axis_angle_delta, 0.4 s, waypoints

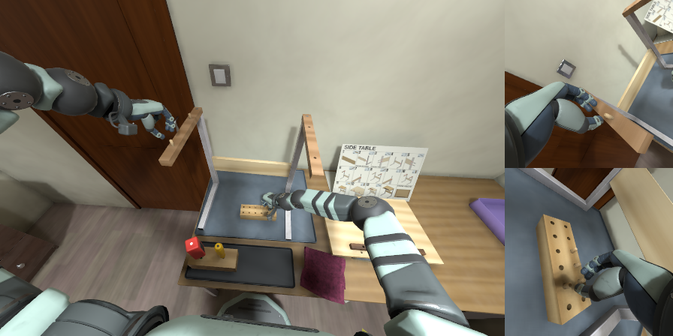R 559 -26 65, 0 -1 -100, 78 62 0, 18, tips 13 24 104, 20 55 105, 6 54 105, -8 34 56. L 494 286 544, 18 -2 -98, -93 32 -18, 18, tips 13 -24 105, 20 -55 105, 5 -55 105, -8 -34 55. Base. Head 6 48. Camera 134 9 822, 67 6 -74, 10 -100 0

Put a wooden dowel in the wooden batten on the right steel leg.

right position: 0.0 0.0 -0.1; gripper: 0.9; thumb: 0.0 0.5 0.0; index: 0.0 -0.5 0.0; middle: 0.0 -0.5 0.0; ring: 0.0 0.0 0.0
left position: 0.0 0.0 0.1; rotation: -0.49 -0.75 0.44 0.1; gripper: 1.8; thumb: 0.0 0.1 0.0; index: 0.0 -0.1 -0.1; middle: 0.0 0.0 0.0; ring: 0.0 0.0 0.0
base: 0.0 0.0 0.0
